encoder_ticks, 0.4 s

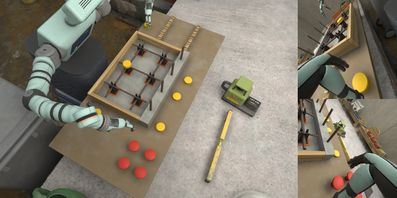R joints 123 84 -76 65 141 -88 1, 699 -375 362, 0 0 -100, 82 57 -1, 81, tips 13 -11 103, 18 90 104, 3 89 106. L joints 120 134 -92 128 150 -69 -29, 428 362 247, 1 0 -100, -52 85 0, 66, tips 13 0 105, 18 -79 105, 4 -79 105. Torso joints 31. Base. Camera 955 -592 1217, -23 41 -88, 88 48 0
3453,3003,1178,2782,3649,1051,2055,81,13,-11,103,18,90,104,3,89,106,3408,3573,1007,3505,3750,1260,1717,66,13,0,105,18,-79,105,4,-79,105,31,0,0,2048

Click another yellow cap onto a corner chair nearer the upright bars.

3453,3003,1178,2783,3649,1051,2055,81,12,-11,104,18,90,104,3,90,105,3404,3583,993,3512,3754,1261,1695,66,13,1,105,18,-78,105,4,-79,105,31,0,0,2048
